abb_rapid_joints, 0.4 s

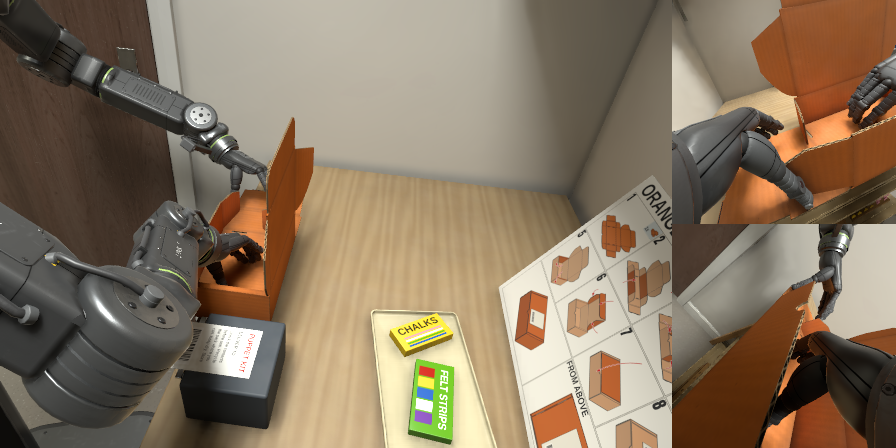R joints 52 22 -105 102 4 -49 38, 397 45 862, 36 -12 -93, 36 93 2, 81, tips 12 -11 103, 17 90 104, 3 90 105, -10 90 102, -23 88 86. L joints -3 50 -25 93 109 -26 -41, 440 232 883, 7 -55 -83, -91 31 -28, 81, tips 12 11 103, 17 -89 104, 4 -90 106, -11 -90 102, -23 -88 86. Torso joints 864. Base. Camera 394 -565 1442, 21 77 -60, 97 -21 7
T_ROB_R: MoveAbsJ [51.8,22.4,-105.2,102.0,3.8,-49.1,37.6], vmax, fine, tool0;
T_ROB_R: g_MoveTo 80.6;
T_ROB_R: Set_thumb [12.3,-11.3,102.9];
T_ROB_R: Set_index [17.5,89.9,103.9];
T_ROB_R: Set_middle [3.0,89.5,105.2];
T_ROB_R: Set_ring [-10.4,89.9,102.4];
T_ROB_R: Set_little [-23.4,87.8,85.7];
T_ROB_L: MoveAbsJ [-2.8,49.8,-25.3,92.6,108.5,-26.2,-41.1], vmax, fine, tool0;
T_ROB_L: g_MoveTo 80.6;
T_ROB_L: Set_thumb [12.2,10.9,102.8];
T_ROB_L: Set_index [17.3,-88.8,104.3];
T_ROB_L: Set_middle [3.7,-89.7,105.6];
T_ROB_L: Set_ring [-10.6,-90.2,102.1];
T_ROB_L: Set_little [-23.2,-87.6,85.8];
Set_torso [863.5];
Set_base [0.0,0.0,0.0];

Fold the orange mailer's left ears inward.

T_ROB_R: MoveAbsJ [51.6,21.9,-105.5,100.8,4.1,-48.6,37.5], vmax, fine, tool0;
T_ROB_R: g_MoveTo 73.7;
T_ROB_R: Set_thumb [18.4,-5.5,104.9];
T_ROB_R: Set_index [23.0,88.6,104.7];
T_ROB_R: Set_middle [3.0,89.4,105.1];
T_ROB_R: Set_ring [-10.4,89.5,102.5];
T_ROB_R: Set_little [-23.3,88.1,85.9];
T_ROB_L: MoveAbsJ [-0.7,49.8,-26.9,91.9,107.0,-26.0,-38.9], vmax, fine, tool0;
T_ROB_L: Set_thumb [13.5,10.3,103.7];
T_ROB_L: Set_index [17.8,-88.2,104.9];
T_ROB_L: Set_middle [3.7,-89.9,105.5];
T_ROB_L: Set_ring [-9.8,-90.0,102.5];
T_ROB_L: Set_little [-23.6,-88.7,85.1];
Set_base [0.1,-0.1,0.0];
